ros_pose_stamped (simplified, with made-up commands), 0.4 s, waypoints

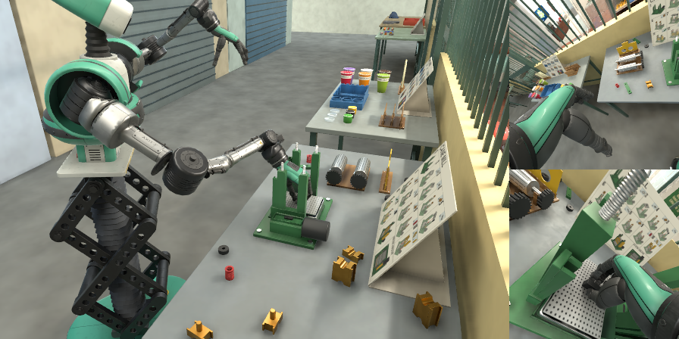R 597 -137 66, 3 -4 -100, 88 -47 4, 7, tips 15 36 123, 21 57 125, 4 57 125, -12 52 122, -28 54 109. L 423 300 425, -1 -1 -100, -100 -8 1, 96, tips 15 12 123, 21 -106 124, 4 -106 125, -13 -107 122, -28 -104 102. Base. Camera 305 -1187 706, 13 89 -44, 99 -14 -1
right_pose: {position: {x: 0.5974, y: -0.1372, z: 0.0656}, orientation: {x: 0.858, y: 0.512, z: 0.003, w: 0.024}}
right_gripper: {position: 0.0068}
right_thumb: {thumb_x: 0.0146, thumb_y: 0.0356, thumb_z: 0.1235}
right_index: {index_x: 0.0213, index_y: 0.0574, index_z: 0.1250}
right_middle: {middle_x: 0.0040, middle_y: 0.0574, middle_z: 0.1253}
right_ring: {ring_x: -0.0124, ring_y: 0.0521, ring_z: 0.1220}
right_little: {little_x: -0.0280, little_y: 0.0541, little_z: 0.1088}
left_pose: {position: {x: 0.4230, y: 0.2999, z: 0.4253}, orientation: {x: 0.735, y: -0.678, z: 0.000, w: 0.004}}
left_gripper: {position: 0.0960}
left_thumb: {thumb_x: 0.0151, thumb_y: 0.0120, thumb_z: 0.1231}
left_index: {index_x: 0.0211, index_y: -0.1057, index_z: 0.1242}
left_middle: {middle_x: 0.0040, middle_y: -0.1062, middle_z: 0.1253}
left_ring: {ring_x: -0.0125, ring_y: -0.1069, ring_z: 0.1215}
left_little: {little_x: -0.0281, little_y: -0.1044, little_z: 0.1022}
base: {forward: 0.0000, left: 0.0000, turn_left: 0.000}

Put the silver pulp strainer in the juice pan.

right_pose: {position: {x: 0.5972, y: -0.1374, z: 0.0552}, orientation: {x: 0.858, y: 0.513, z: 0.001, w: 0.019}}
right_gripper: {position: 0.0000}
right_thumb: {thumb_x: 0.0148, thumb_y: 0.0517, thumb_z: 0.1175}
right_index: {index_x: 0.0205, index_y: 0.0477, index_z: 0.1212}
right_middle: {middle_x: 0.0047, middle_y: 0.0504, middle_z: 0.1225}
right_ring: {ring_x: -0.0124, ring_y: 0.0529, ring_z: 0.1220}
left_pose: {position: {x: 0.4224, y: 0.2994, z: 0.4257}, orientation: {x: 0.730, y: -0.683, z: 0.000, w: 0.002}}
base: {forward: 0.0002, left: 0.0003, turn_left: -0.001}
